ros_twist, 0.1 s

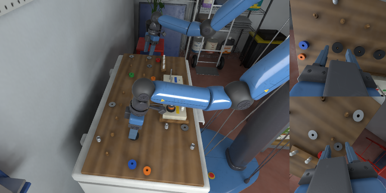R 604 -386 69, 18 16 -97, 66 -75 0, 48. L 612 275 77, 17 0 -99, 0 -100 0, 57. Base. Camera 541 684 654, 5 -72 -69, -100 -10 2

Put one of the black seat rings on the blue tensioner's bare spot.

right_twist: {linear: {x: 0.000, y: 0.000, z: 0.000}, angular: {x: 0.00, y: 0.00, z: 0.00}}
right_gripper: {position: 0.048}
left_twist: {linear: {x: 0.002, y: 0.000, z: -0.058}, angular: {x: 0.00, y: 0.00, z: 0.00}}
left_gripper: {position: 0.057}
cmd_vel: {linear: {x: 0.000, y: 0.000}, angular: {z: 0.00}}
